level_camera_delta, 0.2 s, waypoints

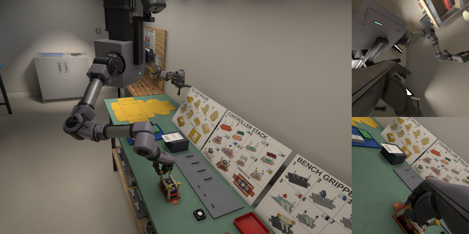R -20 639 728, 0 100 0, 75 0 67, 6, tips 14 36 124, 21 58 125, 5 56 126, -11 40 61, -27 38 56. L 70 378 1257, 50 -18 -85, 83 39 40, 96, tips 15 12 123, 26 -105 124, 5 -106 125, -16 -106 122, -40 -102 103. Base. Camera 727, 3 44 90, 100 -7 0

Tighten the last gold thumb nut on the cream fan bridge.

R500501500500536500494t504524490i499488495m500488493r500500498l500500498 L500500500500500500500t500500500i500500500m500500500 B500500500
